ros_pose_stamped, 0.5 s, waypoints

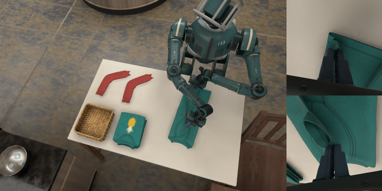R 592 -22 67, 17 -34 -93, 16 94 -31, 4. L 295 -61 35, -3 -40 -92, 9 91 -40, 5. Base. Camera 1095 -58 1407, -42 -20 -88, -28 96 -8
right_pose: {position: {x: 0.5916, y: -0.0222, z: 0.0669}, orientation: {x: 0.067, y: 0.979, z: -0.166, w: 0.100}}
right_gripper: {position: 0.0035}
left_pose: {position: {x: 0.2948, y: -0.0614, z: 0.0347}, orientation: {x: -0.049, y: -0.978, z: 0.204, w: 0.007}}
left_gripper: {position: 0.0048}
base: {forward: 0.0000, left: 0.0000, turn_left: 0.000}

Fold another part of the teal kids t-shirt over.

right_pose: {position: {x: 0.5934, y: -0.0030, z: 0.0356}, orientation: {x: 0.072, y: 0.972, z: -0.192, w: 0.116}}
right_gripper: {position: 0.0036}
left_pose: {position: {x: 0.2957, y: -0.0550, z: 0.0252}, orientation: {x: -0.048, y: -0.970, z: 0.240, w: 0.009}}
left_gripper: {position: 0.0047}
base: {forward: -0.0001, left: 0.0000, turn_left: 0.000}
